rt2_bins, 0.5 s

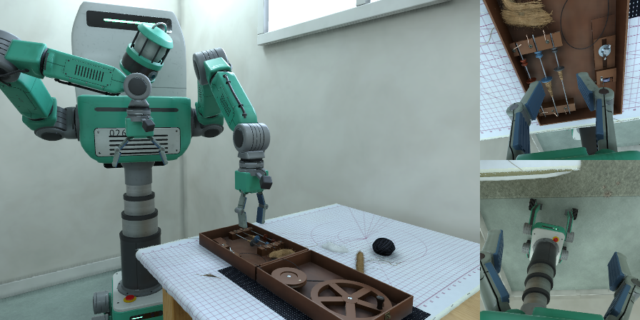R 401 -20 205, 0 0 -100, 0 -100 0, 116. L 603 238 77, 2 1 -100, 25 -97 0, 44. Camera 1375 -92 359, -92 35 -14, 36 93 1

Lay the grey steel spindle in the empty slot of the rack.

0 128 128 128 128 128 128 0 97 120 158 128 128 128 69
